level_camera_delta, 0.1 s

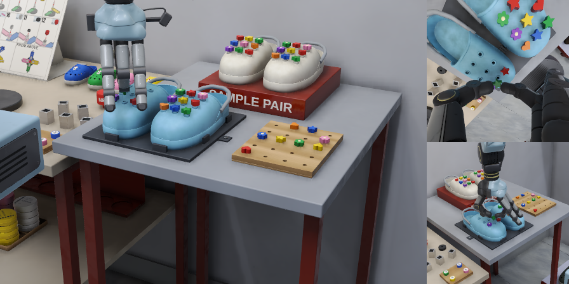R -179 438 1283, 1 100 0, 16 0 -99, 12, tips 0 -20 158, 30 107 171, 0 15 161, -30 110 169. Camera 1386, 1 40 92, 100 -1 0

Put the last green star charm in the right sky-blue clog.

R500502499499500500488t500503498i500504497m500495498r500502499
